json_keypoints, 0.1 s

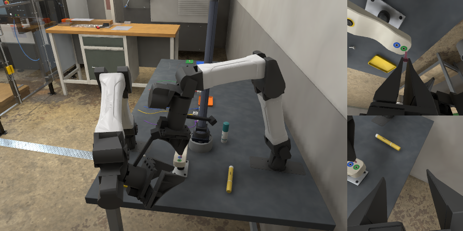R 329 -43 148, -33 78 -53, 78 54 31, 75. L 214 -49 134, 15 -20 -97, 90 43 5, 9. Camera 832 52 643, -84 -17 -51, -20 98 0
{"right": {"points": [369.2, -136.4, 211.6, 292.3, -68.6, 133.4, 365.9, -17.1, 162.7]}, "left": {"points": [195.7, -25.2, 250.1, 226.7, -43.2, 134.7, 200.7, -55.5, 133.2]}}

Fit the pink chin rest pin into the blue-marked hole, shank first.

{"left": {"points": [188.0, -22.1, 245.2, 214.4, -47.8, 130.5, 196.4, -56.4, 130.0]}}
